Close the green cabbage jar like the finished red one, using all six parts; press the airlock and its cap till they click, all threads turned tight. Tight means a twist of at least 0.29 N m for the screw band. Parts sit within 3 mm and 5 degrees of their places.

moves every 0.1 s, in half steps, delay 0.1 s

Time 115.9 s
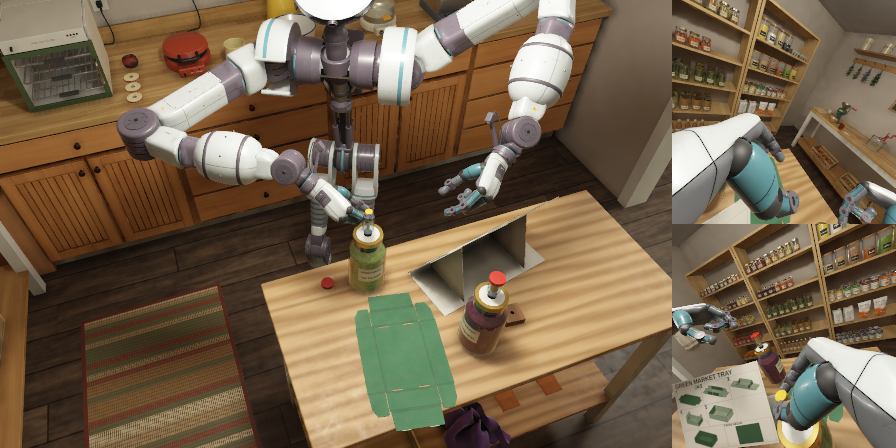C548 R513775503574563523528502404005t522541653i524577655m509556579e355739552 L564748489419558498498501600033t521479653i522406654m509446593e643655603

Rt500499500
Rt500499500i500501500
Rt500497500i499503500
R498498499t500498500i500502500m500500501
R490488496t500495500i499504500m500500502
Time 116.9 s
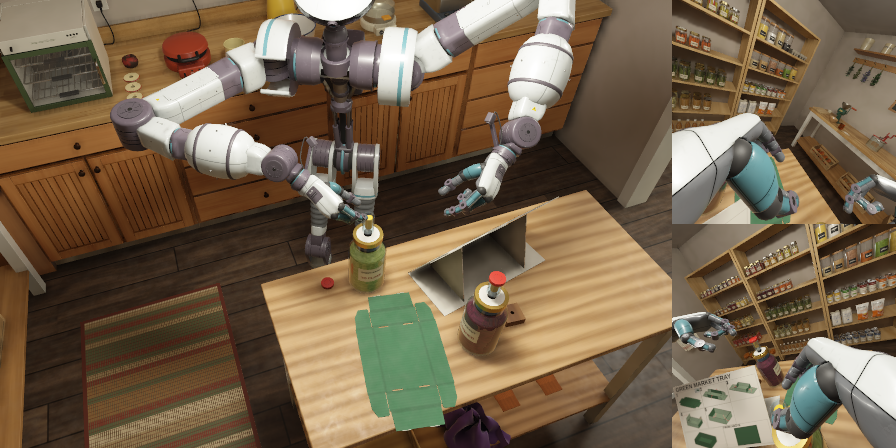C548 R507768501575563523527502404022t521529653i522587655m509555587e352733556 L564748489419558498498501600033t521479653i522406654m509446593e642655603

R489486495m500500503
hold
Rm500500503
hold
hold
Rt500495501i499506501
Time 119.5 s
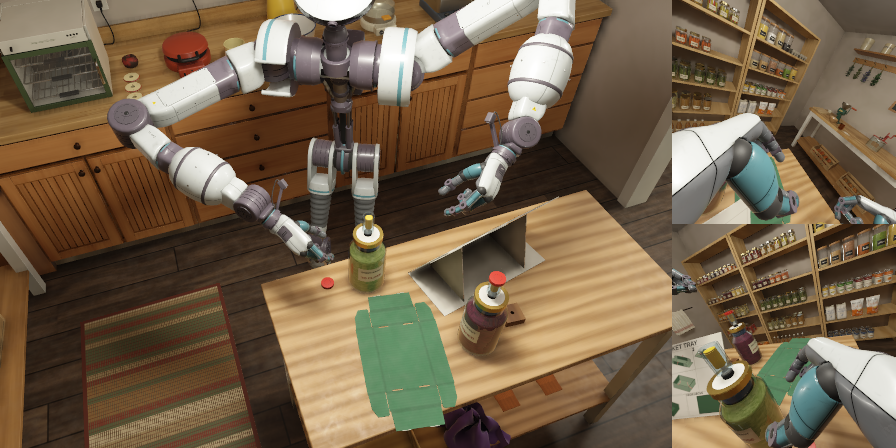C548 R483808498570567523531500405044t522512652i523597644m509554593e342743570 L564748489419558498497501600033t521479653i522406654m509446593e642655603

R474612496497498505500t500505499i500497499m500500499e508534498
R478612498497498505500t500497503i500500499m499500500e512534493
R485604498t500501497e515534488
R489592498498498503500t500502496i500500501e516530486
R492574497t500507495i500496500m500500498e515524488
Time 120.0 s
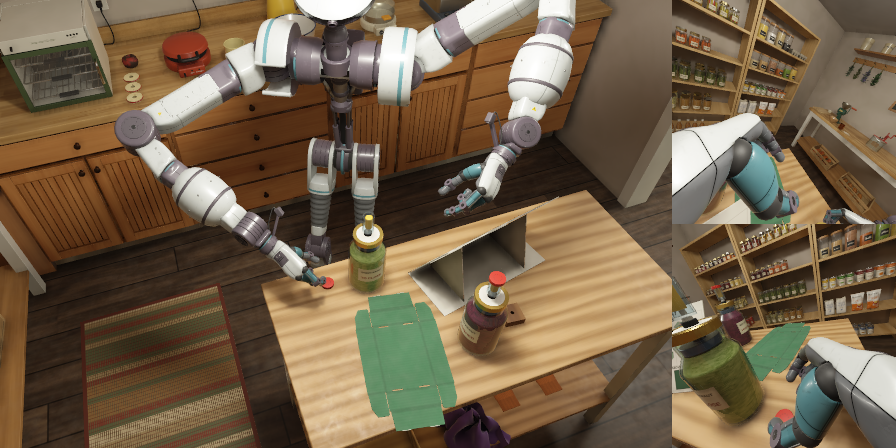C548 R477836497568570523533499406037t523518647i523596642m508554592e345751569 L564748489419558498497501600033t521479653i522406654m509446593e643655603

R496554500t500501495i500500499m500500501e512518489
R498530499t500501499i500499499m501500500e506510494
Rt500502500i500497499m501500498e501504498
Rt500499500i500501500m500500501
Rt501499497m500500501
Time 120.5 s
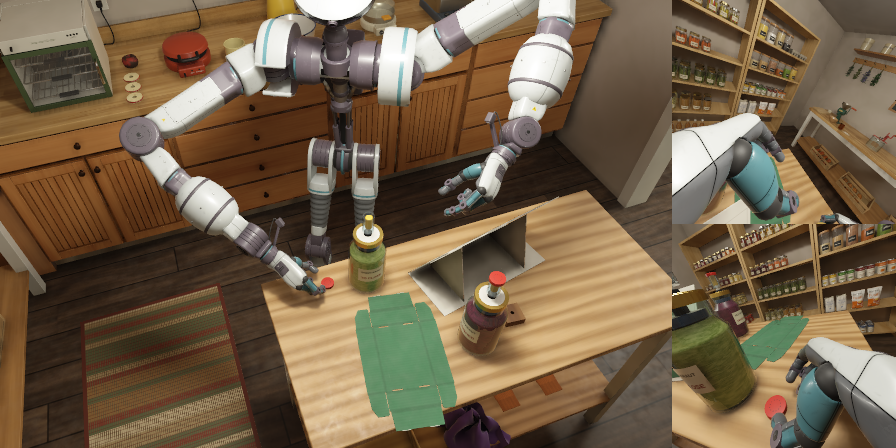C548 R477845497567571522533498406032t522522643i523593641m509554591e348755566 L564748489419558498498501600033t521479653i522406654m509446593e642655603

R500502500
R507512504498502499500i500502500
R518524509
R525534513
R525528509501500498500
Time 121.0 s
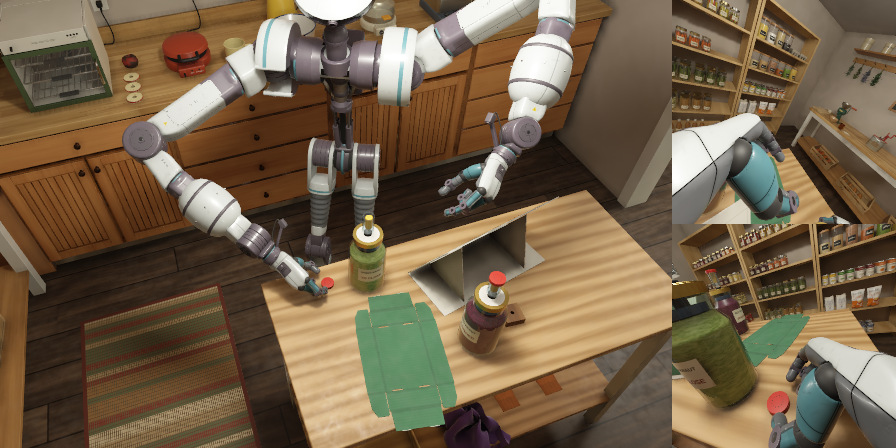C548 R479849498567571522533498406035t523520640i523596641m509554593e348761568 L564748489419558498498501600033t521479653i522406654m509446593e643655603

R522526510
R518520505
R511512502
hold
hold
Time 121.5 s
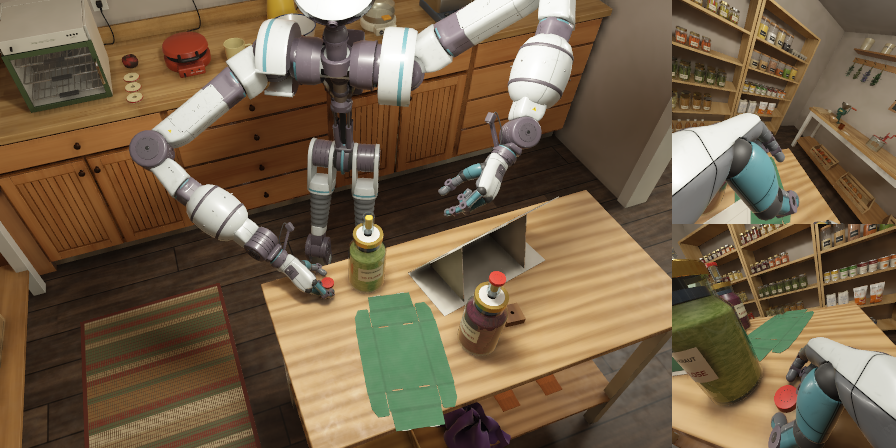C548 R483853500568570522533498406035t523520640i523596641m509554593e350769569 L564748489419558498498501600033t521479653i522406654m509446593e642655603

hold
Rt501503494i501496494
Rt501505494i501495494
R500502500i501495495
Rt500504498i501496499
Ri501496500
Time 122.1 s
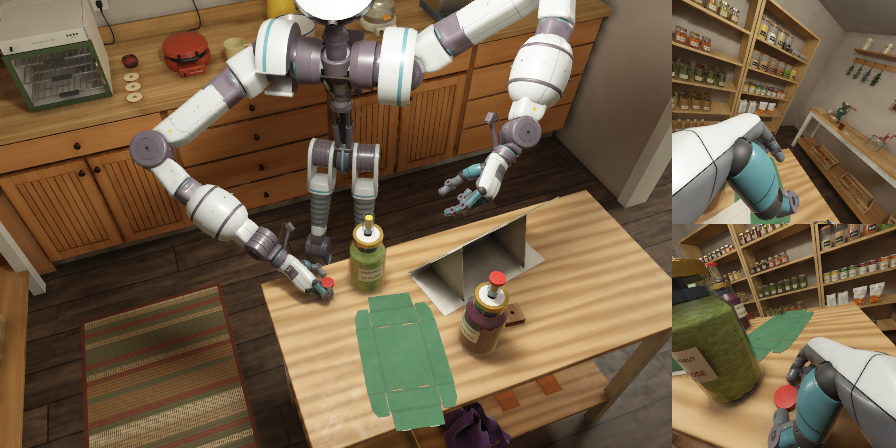C548 R483853500568570522533498406028t524524634i524592635m509554593e350770569 L564748489419558498498501600033t521479653i522406654m509446593e642655603

Ri501495500
Rt500502500i500495500
Rt500504500i500495500
Rt500505500i500495500
Ri501495500
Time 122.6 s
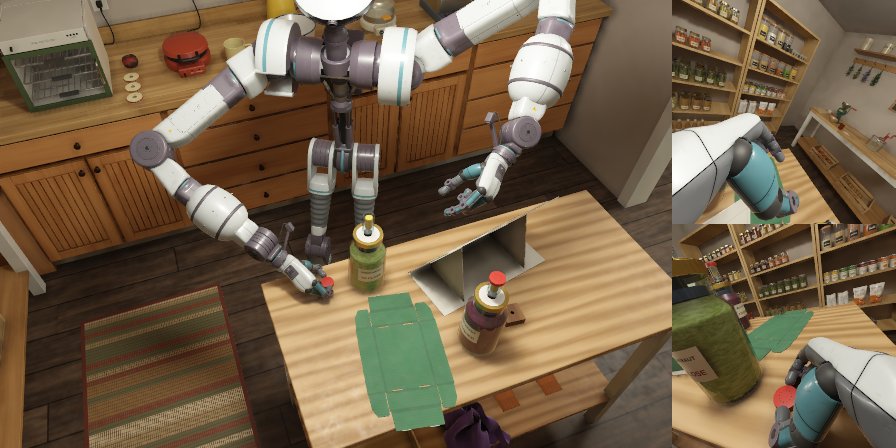C548 R483854500568570522533498406021t524528634i525585635m509554593e351770569 L564748489419558498498501600033t521479653i522406654m509446593e642655603

R500502500t500501499i500498499
Rt501504498i501495498m500500497
Rt500507497i501493496m500499496
R500504500i501492497
Rt500507497m500500496
R500502500m500500496
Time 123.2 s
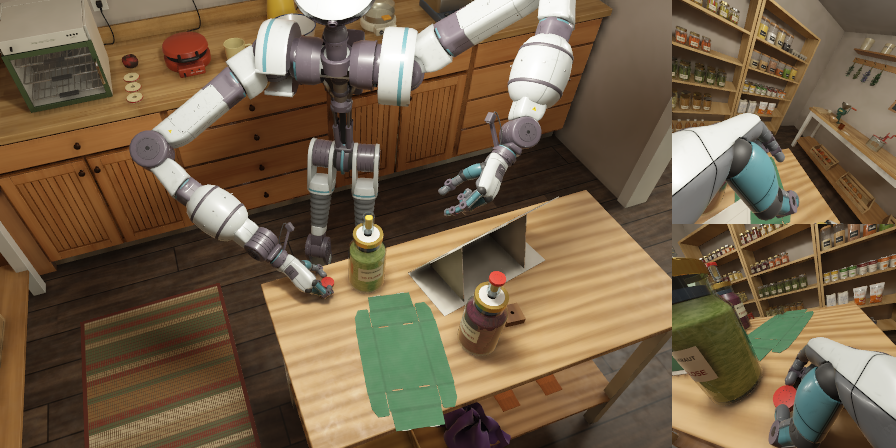C548 R483854500568570522533498406020t525529634i525584635m509553589e351770569 L564748489419558498498501600033t521479653i522406654m509446593e643655603

Rm500500496
Rm500500496
hold
Rm500500496
hold
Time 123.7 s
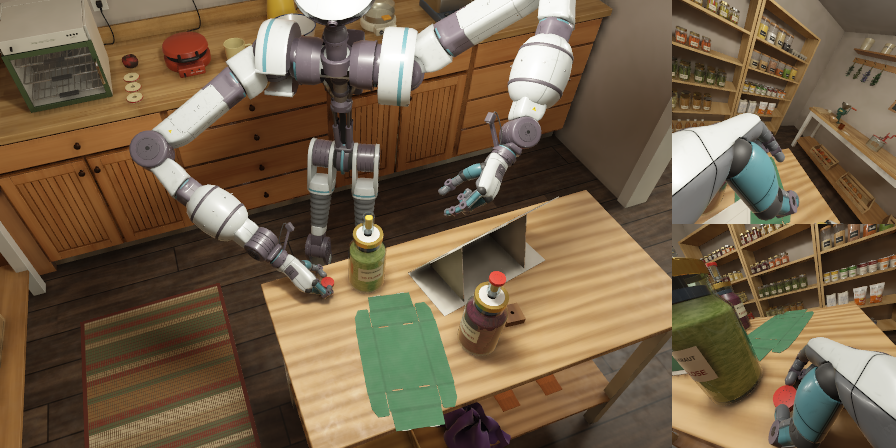C548 R483854500568570522533498406020t525529634i525584635m509554583e351770569 L564748489419558498498501600033t521479653i522406654m509446593e642655603

R500492500m500501497
R500474500
R500446500t499505498i501493497m500502498
R502420501t499502498i501495498
R503402502i501496498m500501500
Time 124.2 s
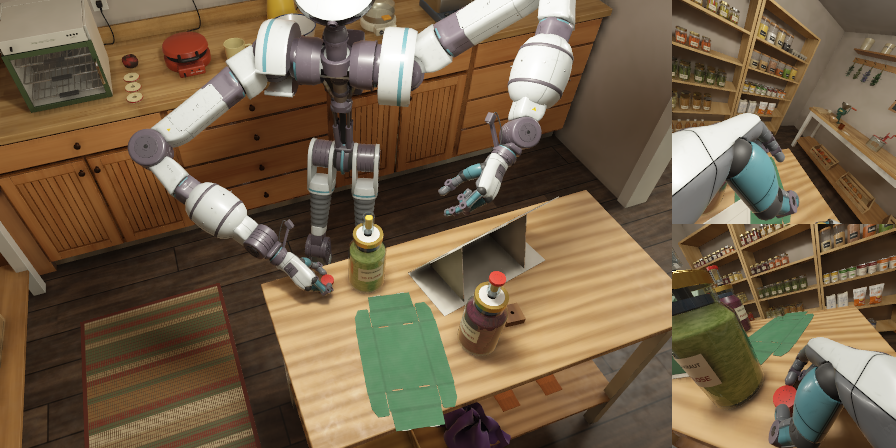C548 R483849500568570522533498405020t525529634i525585636m509555579e349768571 L564748489419558498498501600033t521479653i522406654m509446593e642655603

R504394500i501495498
R509392501500500500500t499503499i501494498
R511392502500502500500t500504498i501493497
R512392503t500505498i501492497e489460498
R515392502m500500499e492454490
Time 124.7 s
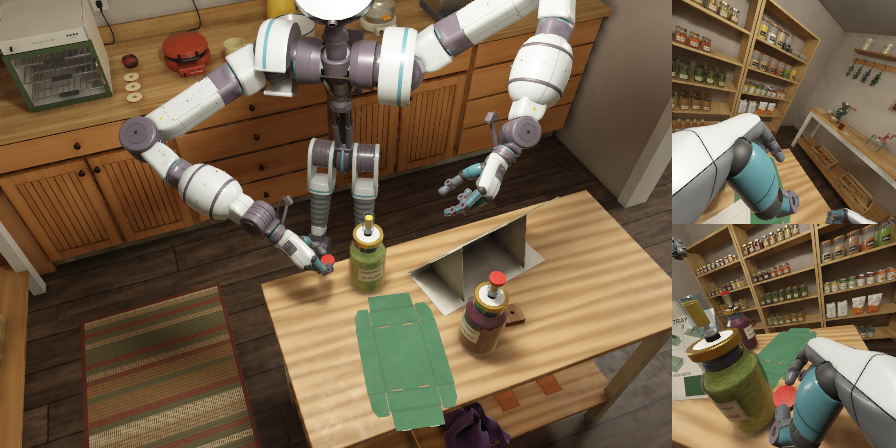C548 R485822500568570521532498405021t524529634i526585636m509556579e344760573 L564748489418558498498501600033t521479653i522406654m509446593e643655603

R518392502t500506498i502491497e497452486
R522396502e501458484
R527394503500500500500e504458479
R533396504e507460474
R540400504e514462466
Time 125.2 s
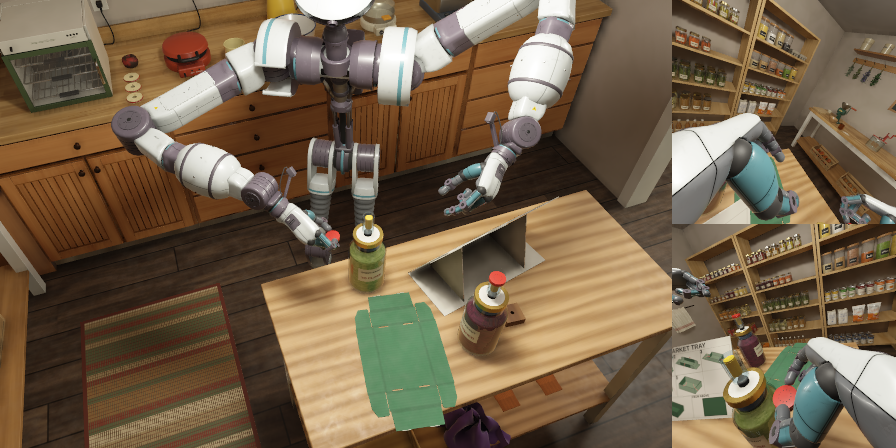C548 R490795501568570521531498405021t524529634i526584636m509556578e344749570 L564748489419558498498501600033t521479653i522406654m509446593e643655603

R547402504500500500500e521462459
R558412506e531466451
R570424509500502500500e542474441
R577450509e550488437
R577488509e553512439
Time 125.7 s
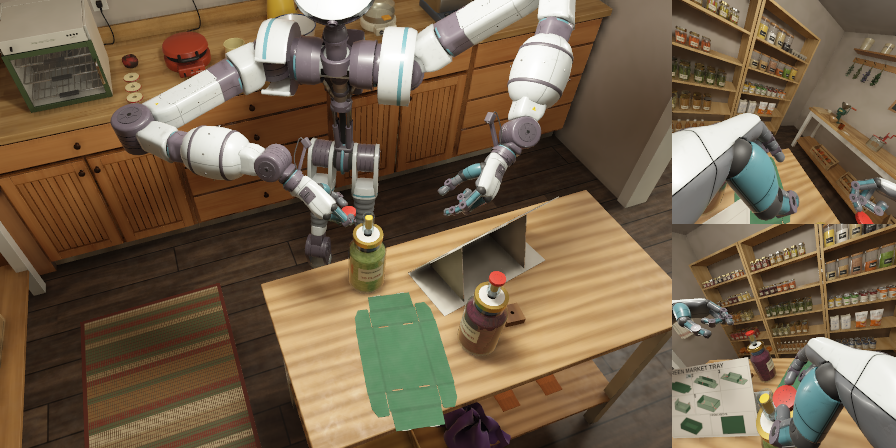C548 R503771502568570521531498405021t524529634i526584636m509556578e350740559 L564748489419558498498501600033t521479653i522406654m509446593e643655603

R562518506e545528455
R537536505t500505497i501492497e527534477
R513534501i500493497e512526493
R502520501t500502498i500495498
Ri500496498m500500501
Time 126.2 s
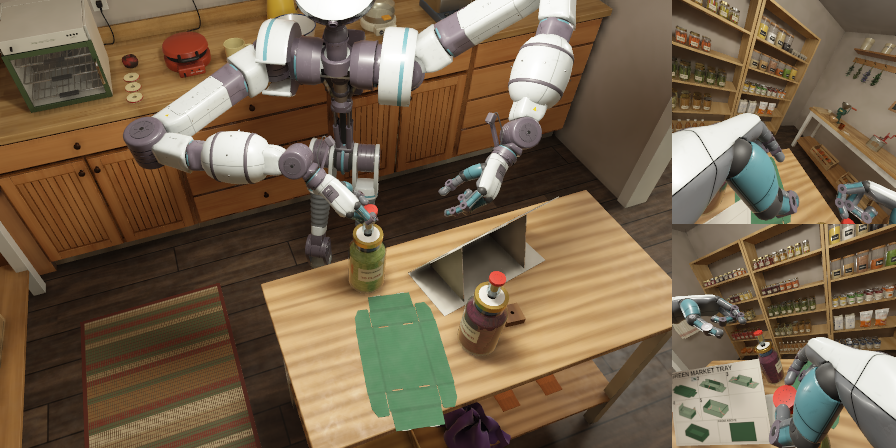C548 R516774503568570521530499405021t524529634i526585636m509556578e359745549 L564748489419558498498500600033t521479653i522406654m509446593e642655603

hold
Rm500499502
hold
hold
R497506498
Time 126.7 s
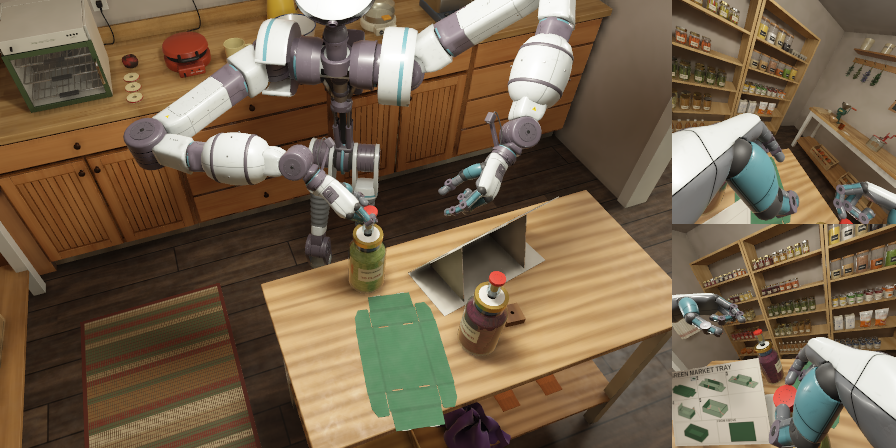C548 R516775503568570520530498405021t525529633i525585635m509555580e359746549 L564748489419558498498501600033t521479653i522406654m509446593e642655603

R494510498499500502500
R494512498
R498510499499500502500
R501510498
R503508499
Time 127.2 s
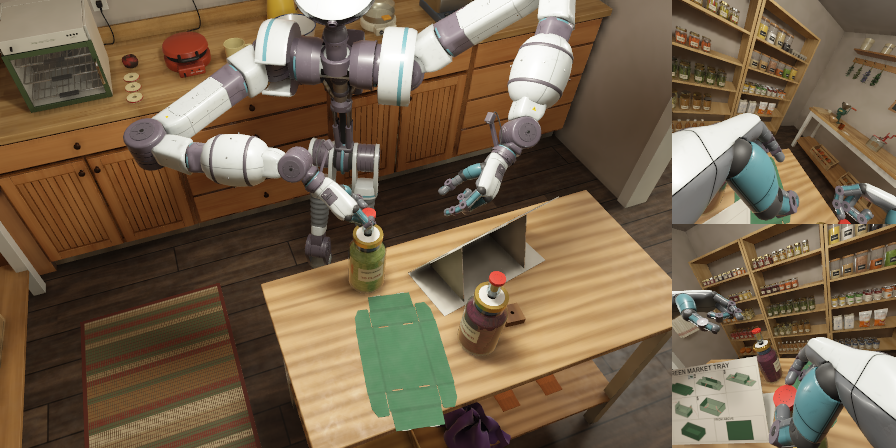C548 R515777503568571520530498405020t525529633i525585635m509555580e359746550 L564748489419558498498501600033t521479653i522406654m509446593e642655603

R500504500
Rt499502499i501495498
Rt499501499
hold
hold
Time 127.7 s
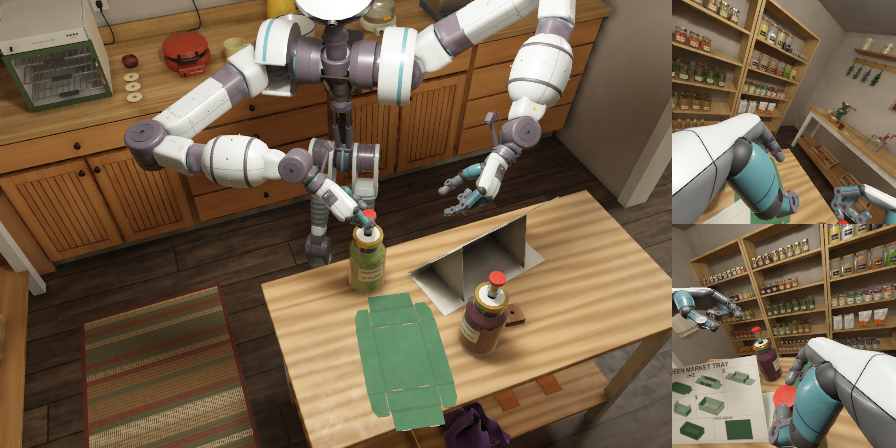C548 R515778503567571520530498405021t525529634i525585635m509555580e359747550 L564748489419558498498501600033t521479653i522406654m509446593e643655603

R500502500
R500506500
R500510500
R500510500
R500508500
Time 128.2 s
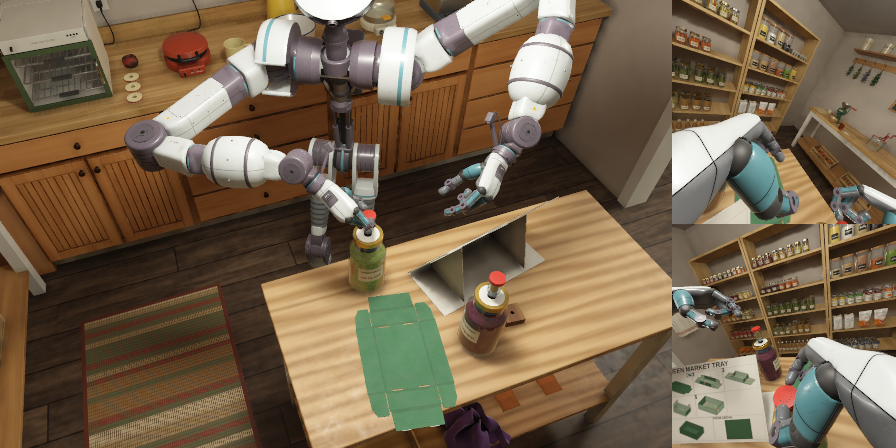C548 R515779503567571520530498405021t525529634i526585635m509555580e359748550 L564748489419558498498501600033t521479653i522406654m509446593e643655603

R500512500t499503499
R500514500i501494499m500501499
R500516500t498504498i501493498
R502516501t498505498
R501500498t498506498i501492498m500500499
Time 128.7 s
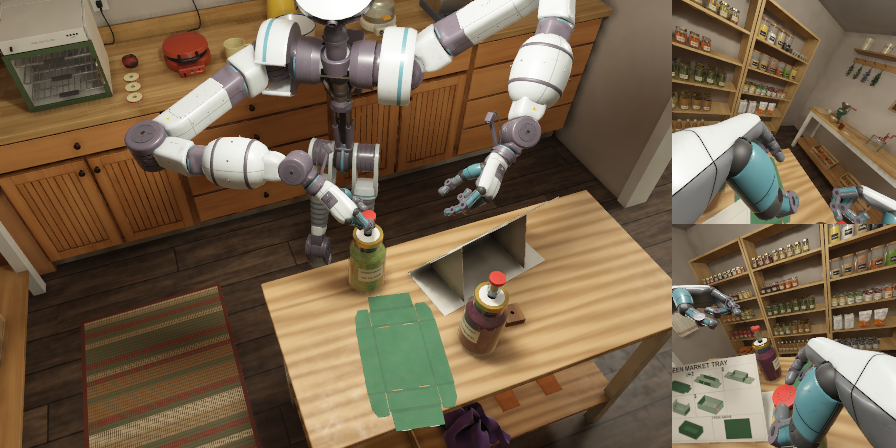C548 R515780503568571520530498405021t525529634i526585635m509556580e359749550 L564748489419558498498501600033t521479653i522406654m509446593e643655603

hold
L501500498
Ri501492497
hold
hold
R503502499
